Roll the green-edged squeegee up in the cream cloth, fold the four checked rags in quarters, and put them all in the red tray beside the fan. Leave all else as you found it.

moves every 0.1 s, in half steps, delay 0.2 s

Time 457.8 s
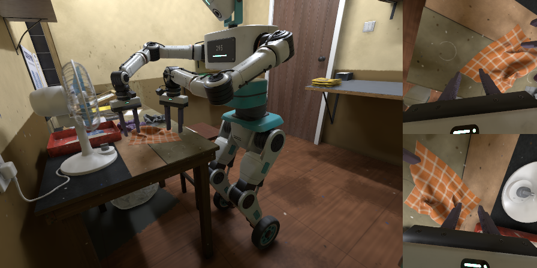C522 R407585470501600501421501438051e430491536 L460584469491600504410490543056e511526407

R506524485500480500500e503512482
R506528483500478500500e503512475
R505526487500482500500
R505524493
R501522496
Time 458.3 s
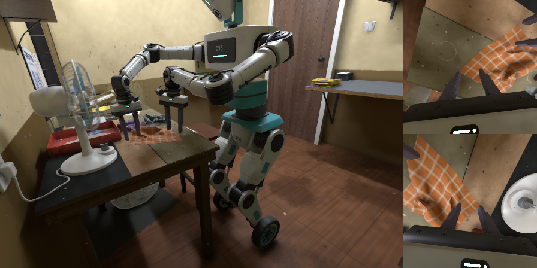C522 R408590467501600501430501428056e431493533 L460583469491599504410490543056e511526407

R500512500
hold
hold
hold
R498506499
R497512497
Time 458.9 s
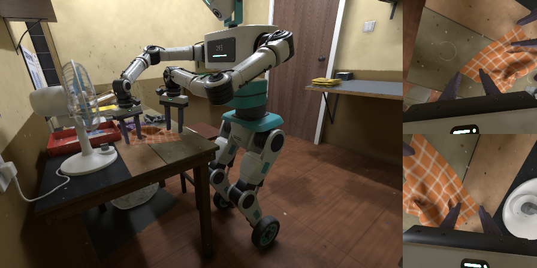C522 R409594467501600501432501427056e431496531 L460584469491600504410490543056e511526407

hold
hold
hold
hold
R500504500
R500506500
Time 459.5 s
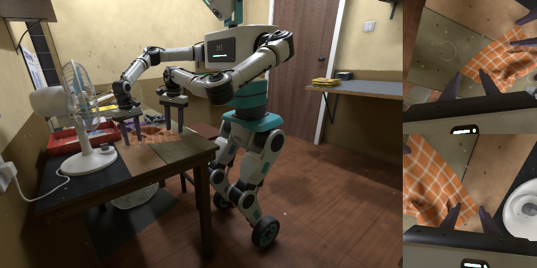C522 R409595466501600501432501427056e431497530 L460584469491600504410490543056e511526407

R500508500
R500508500
L500500500
hold
hold
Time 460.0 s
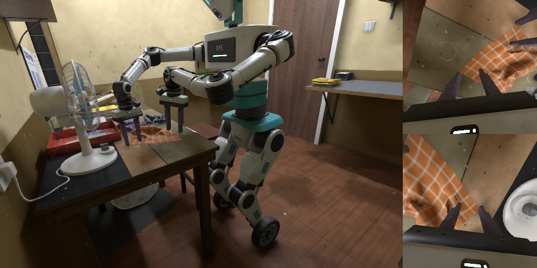C522 R408596466500600500432501427055e431497530 L460583469491599504410490543056e511526407

hold
hold
R501508503501498498495
hold
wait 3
R501508503503500499495
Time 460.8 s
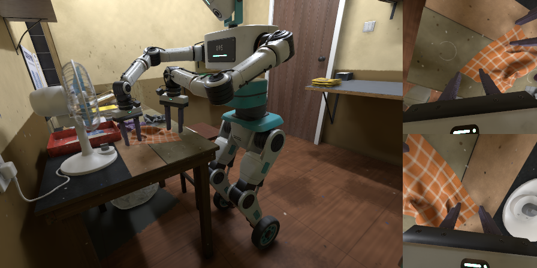C522 R408596466501600500432500426051e431497531 L460583469491599504410490543056e511526407

hold
R501508503500500500495
hold
R503508503503500499495
hold
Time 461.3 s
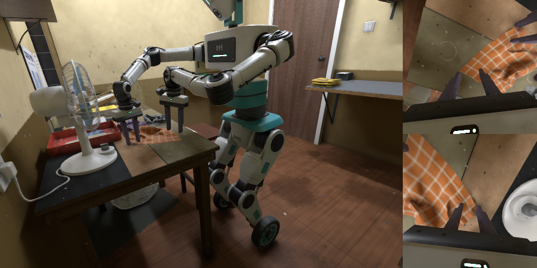C522 R408596466500600500432500426041e431497531 L460583469491599504410490543056e511526407

R501508503501500498495
hold
R501508503501500498495
hold
R503508503502502501495
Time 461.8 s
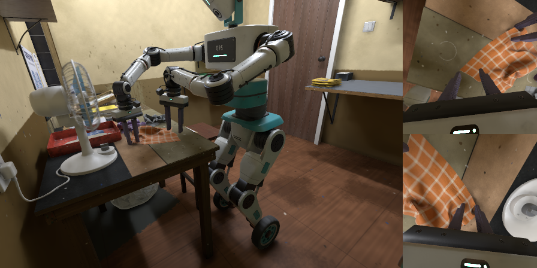C522 R408596466500600500432500426026e431497530 L460583469491599504410490543056e511526407

hold
R501508503501500498495
hold
R501508503501500498495
hold
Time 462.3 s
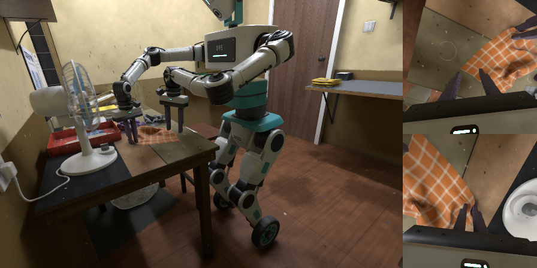C522 R408596466500600500432501427016e431497530 L460583469491599504410490543056e511526407

R501510503500500500497
hold
R503510503503500499497
hold
hold
